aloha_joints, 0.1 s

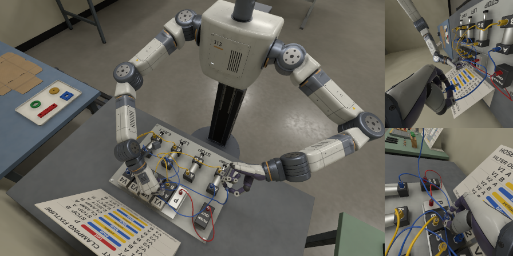R joints 69 21 -84 61 106 -45 -20, 633 -4 79, -24 26 -94, 65 76 4, 2, tips 14 33 124, 16 55 126, 7 45 63, -11 43 55, -22 42 51. L joints 48 68 -50 109 112 -37 -109, 575 221 256, 81 -24 -53, 28 96 0, 3, tips 18 -33 107, 18 -56 109, 7 -45 62, -10 -43 55, -22 -42 51. Torso joints 764. Base. Camera 814 211 897, -51 -26 -82, -50 87 3
[0.830, 1.188, -0.868, 1.908, 1.949, -0.649, -1.897, 0.03, 0.018, -0.033, 0.107, 0.018, -0.056, 0.109, 0.007, -0.045, 0.062, -0.010, -0.043, 0.055, -0.022, -0.042, 0.051, 1.198, 0.370, -1.466, 1.059, 1.853, -0.785, -0.341, 0.02, 0.014, 0.033, 0.124, 0.016, 0.055, 0.126, 0.007, 0.045, 0.063, -0.011, 0.043, 0.055, -0.022, 0.042, 0.051, 0.764, 0.000, 0.000, 0.000]

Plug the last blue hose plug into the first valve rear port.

[0.831, 1.188, -0.868, 1.908, 1.948, -0.649, -1.896, 0.00, 0.017, -0.037, 0.103, 0.020, -0.046, 0.103, 0.007, -0.045, 0.062, -0.010, -0.043, 0.055, -0.021, -0.041, 0.051, 1.196, 0.373, -1.467, 1.066, 1.852, -0.784, -0.337, 0.00, 0.021, 0.064, 0.111, 0.022, 0.025, 0.110, 0.007, 0.045, 0.062, -0.011, 0.044, 0.055, -0.022, 0.042, 0.051, 0.764, 0.000, 0.000, 0.000]
